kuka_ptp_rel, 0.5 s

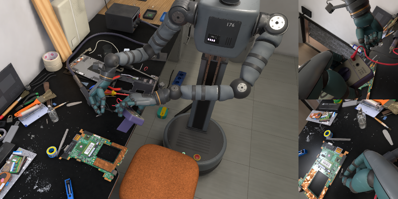R joints -3 28 32 103 35 -73 80, 447 -420 94, 63 49 -60, 22 -86 -46, 0, tips 15 39 124, 16 55 125, 7 45 63, -10 43 56, -22 41 51. L joints 50 -10 -88 68 -28 -24 62, 446 -300 117, 56 -44 -70, -19 76 -63, 57, tips 20 -8 126, 23 -87 128, 3 -72 130, -12 -74 122, -38 -123 85. Torso joints 711. Camera 1020 -11 907, -64 -21 -74, -32 95 1

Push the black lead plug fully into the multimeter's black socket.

R: PTP_REL {A1 -12.83, A2 -6.04, A3 16.97, A4 4.48, A5 28.61, A6 -3.56, A7 -12.20}
R: SET_thumb({thumb_x 0.3, thumb_y 1.1, thumb_z -0.6})
R: SET_index({index_x 0.4, index_y -0.9, index_z -0.4})
L: PTP_REL {A1 0.01, A2 0.01, A3 0.06, A4 -0.15, A5 -0.03, A6 0.17, A7 0.06}
L: GRIP(41.9)
